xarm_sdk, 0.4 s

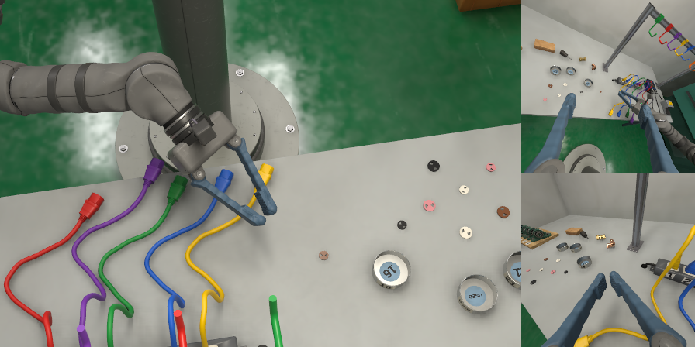R 590 -7 120, 78 44 -45, 51 -86 3, 8. L 418 280 392, 67 -45 -59, -27 -89 38, 124. Camera 973 -122 1154, -39 12 -91, 27 96 0
right.set_servo_cartesian([590.0, -7.2, 120.1, 176.8, -63.3, 33.5])
right.set_gripper_position(56)
left.set_servo_cartesian([418.1, 279.9, 392.4, 147.4, -45.3, 7.8])
left.set_gripper_position(850)

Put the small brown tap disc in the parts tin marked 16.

right.set_servo_cartesian([654.1, 62.3, 61.6, 179.2, -59.1, 22.5])
right.set_gripper_position(62)
left.set_servo_cartesian([418.1, 280.0, 392.5, 147.2, -45.3, 7.9])
